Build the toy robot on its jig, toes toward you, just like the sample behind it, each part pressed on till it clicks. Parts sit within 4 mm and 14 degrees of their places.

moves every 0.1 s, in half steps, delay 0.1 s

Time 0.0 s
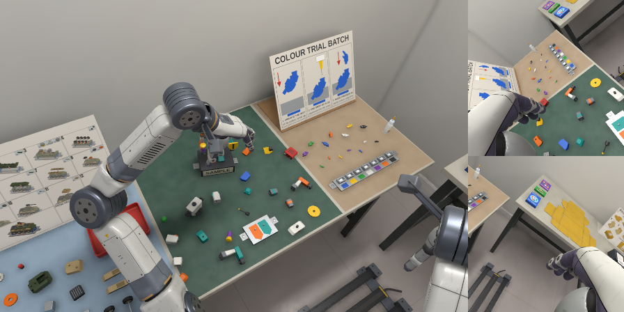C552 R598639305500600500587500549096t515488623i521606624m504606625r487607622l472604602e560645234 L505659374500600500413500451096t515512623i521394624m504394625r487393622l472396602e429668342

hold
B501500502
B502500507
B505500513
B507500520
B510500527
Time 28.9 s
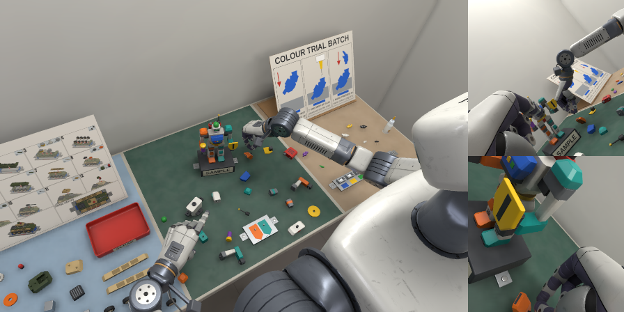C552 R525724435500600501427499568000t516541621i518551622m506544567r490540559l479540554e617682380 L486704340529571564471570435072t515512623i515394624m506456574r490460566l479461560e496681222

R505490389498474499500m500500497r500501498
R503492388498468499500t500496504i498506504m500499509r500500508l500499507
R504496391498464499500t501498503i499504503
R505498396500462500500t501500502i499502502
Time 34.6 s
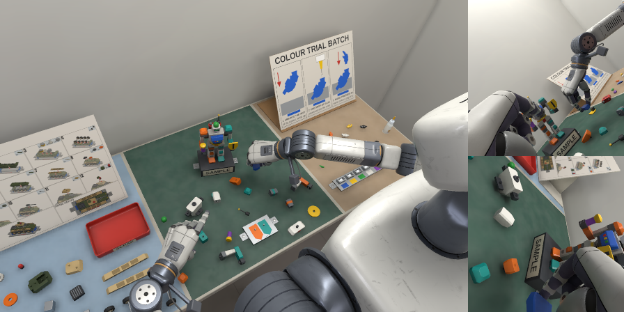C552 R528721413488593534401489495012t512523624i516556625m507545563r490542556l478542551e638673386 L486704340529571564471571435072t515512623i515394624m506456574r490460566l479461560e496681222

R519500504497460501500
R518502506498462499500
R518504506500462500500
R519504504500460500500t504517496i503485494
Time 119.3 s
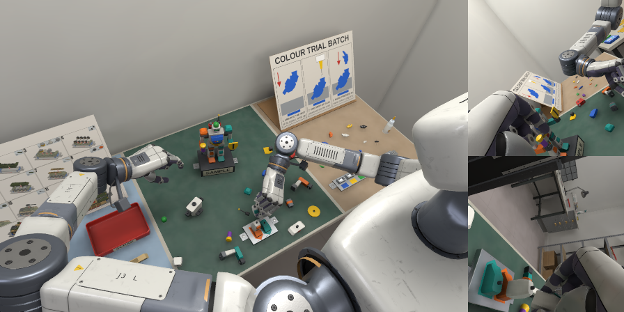C552 R529720367442577472522482404005t516533624i515562625m507545562r490543556l478542551e624682380 L466684375540587529429549450025t515481624i515425626m506457574r490460566l479461560e436615282

R525508496504476528500
R524510495503474530500
R522514494506476529500
R519526495505480524500
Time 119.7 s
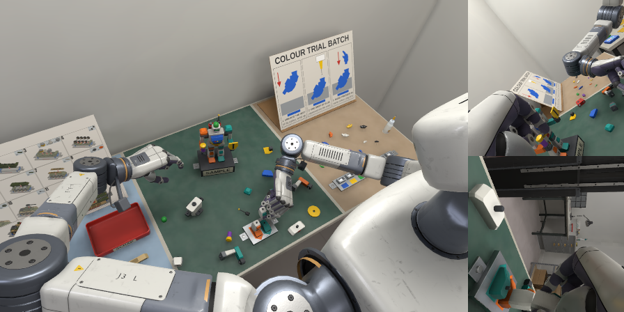C552 R534721366433564463542493410006t516532624i515562625m507545562r490543556l478542551e628682379 L466684375540587529429549450025t515481624i515425626m506457574r490460566l479461560e436615282

R514534496503486518500
R506532497501492510500
R501526498
R500514500
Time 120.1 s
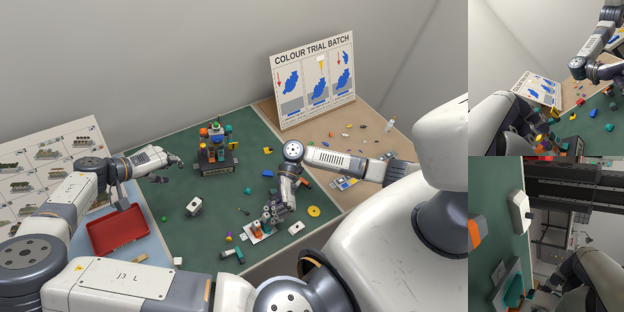C552 R537728365429557458551500414007t516532624i515562625m507545562r490543556l478542551e629684377 L466684375540587529429549450025t515481624i515425626m506457574r490460566l479461560e436615282

hold
hold
hold
R498504499499498502500
R497508498498494503500
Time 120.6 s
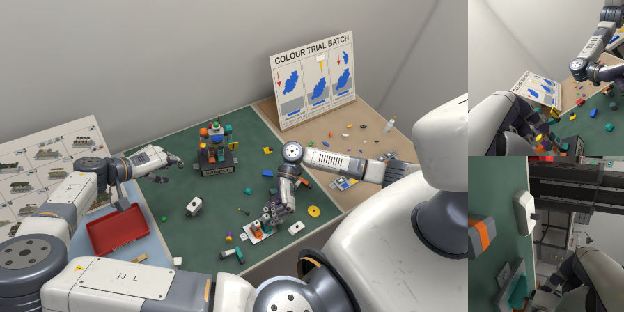C552 R537729365429557458551500414007t515531624i515563625m507545562r490543556l478542551e629684377 L466684375540587529429549450025t515481624i515425626m506457574r490460566l479461560e436615282

R497508501498496503500
R499506502
R500506500
R501506498t503535484
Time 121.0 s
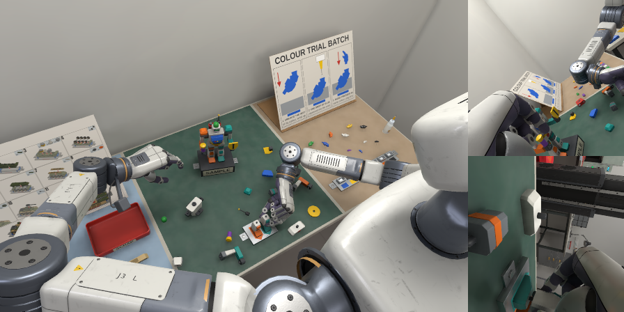C552 R536730365429555456553500415008t515531624i515563625m507545562r490543556l478542551e627684377 L465684375540587529429549450025t515481624i515425626m506457574r490460566l479461560e436615282

R500506500
R500506500
hold
hold
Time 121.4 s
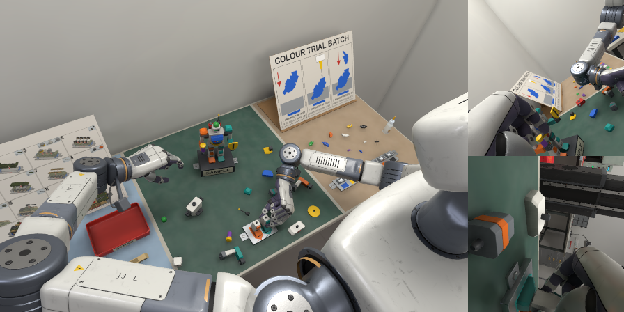C552 R536732365429555456553500415008t515531624i515563625m507545562r490543556l478542551e627685376 L466684375540587529429549450025t515481624i515425626m506457574r490460566l479461560e436615282

hold
R500506500
R500512500500502500500
R500516500
R500518500500502500500
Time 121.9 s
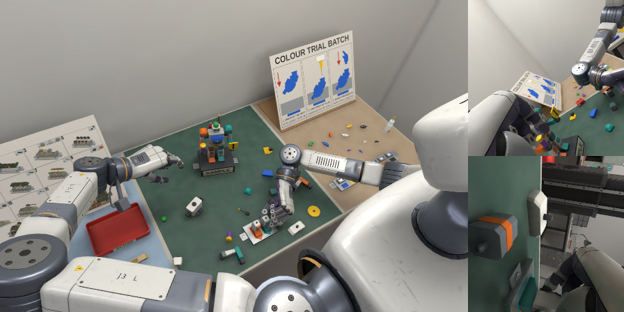C552 R536732365429555456552500415007t512532624i515563625m507545562r490543556l478542551e627685376 L466684375540587529429549450025t515481624i515425626m506457574r490460566l479461560e436615282

R498516499
hold
R498504499t509535484
R498494499501496498500
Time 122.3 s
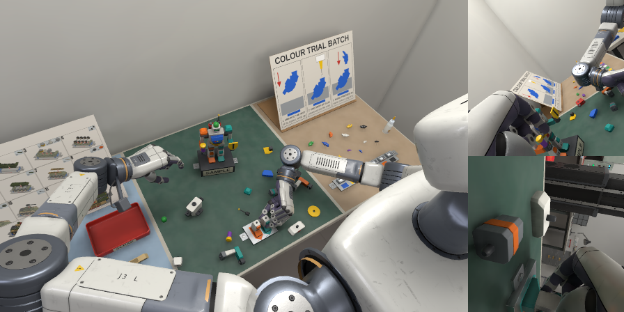C552 R536733365428554457552500414007t511532624i515563625m507545562r490543556l478542551e627685376 L466684375540587529429549450025t515481624i515425626m506457574r490460566l479461560e436615282

R498492499
R498490499
hold
hold
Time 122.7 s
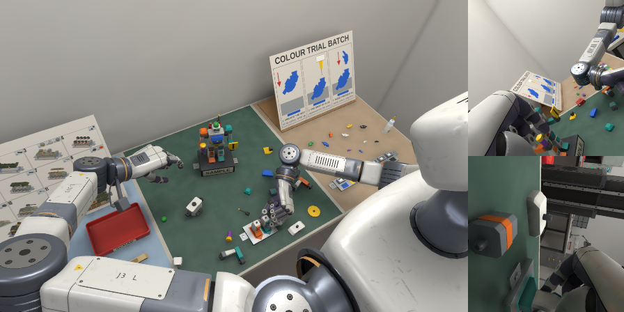C552 R536732365430556456553499415008t515531624i516563625m507545562r490543556l478542551e627685376 L465684375540587529429549450025t515481624i515425626m506457574r490460566l479461560e436615282

R500496500t503528489i504474489
R500498500t501510497i501491497
Rt500499500i499501500
Rt498497500i496503500
Rt499495500i499504500
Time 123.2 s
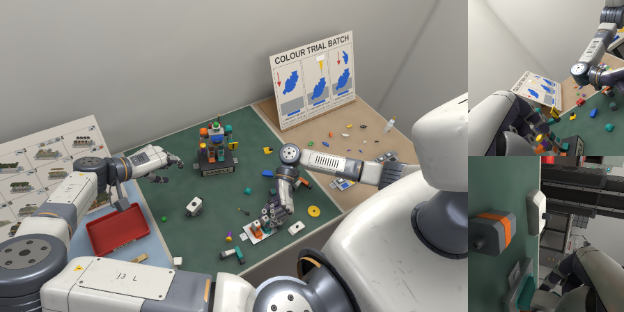C552 R536732365429555455553500415010t516530624i517564625m507545562r490543556l478542551e627685376 L466684375540587529429549450025t515481624i515425626m506457574r490460566l479461560e436615282

Rt499489500i499510500m500499505r500500503l500498503
Rt499491500m500498507r500499504l500499503
Rt500495500i499504500m500499509r500498507l501498506
R501502498m500500506r500499504l501499503
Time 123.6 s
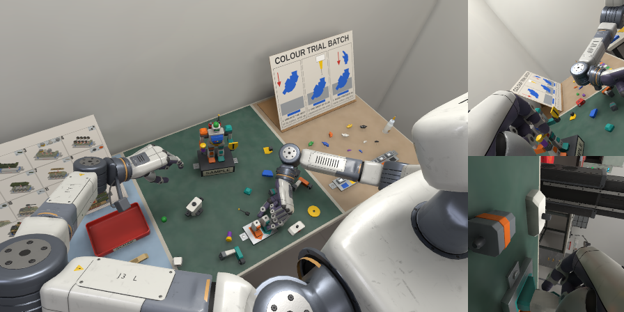C552 R536732365429555455553500415023t515521624i515573626m507543567r490542558l478541553e627685376 L466684375540587529429549450025t515481624i515425626m506457574r490460566l479461560e436615282

Rm500501504r500501503
Rt500501500r500500502l500500502
Rm500500502r500500502
hold
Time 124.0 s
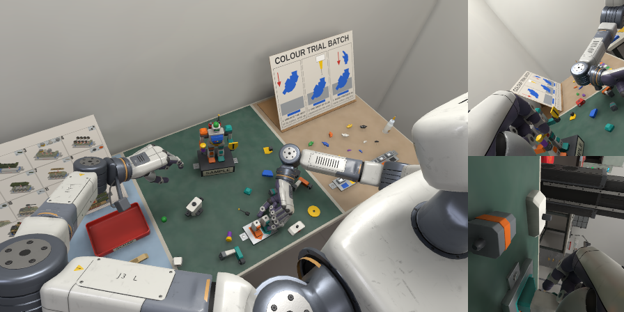C552 R536732365429555456553500415024t515520624i515573626m507544573r490541564l478540557e627685376 L466684375540587529429549450025t515481624i515425626m506457574r490460566l479461560e436615282

Rr500500502l500500502
R503496502r500499501 Lt500502500i500498500
R510488506r500499501
R521476512l501499501 L508502502497496501500
R530464520501502498500 L519508504493490500500
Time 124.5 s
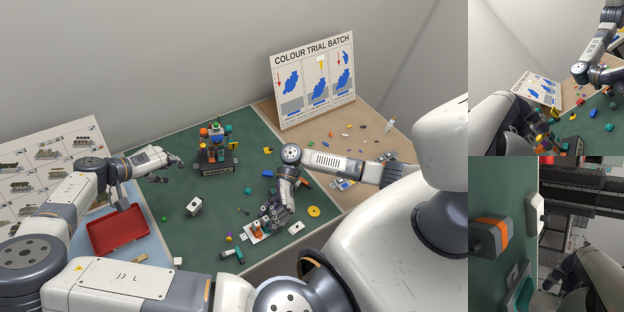C552 R537731365429555456553500415023t515520624i515573626m507543574r490541566l478540559e628684376 L466684375540587529429549450026t515482624i515424626m506457574r490460566l479461560e436615282

R536454526501508494500 L533514508490484501500
R537448531503516488500e553472517 L546518513488476500500
R535450532503524483500 L560522517484472500500
R527452532503528479500 L570530518482468499500
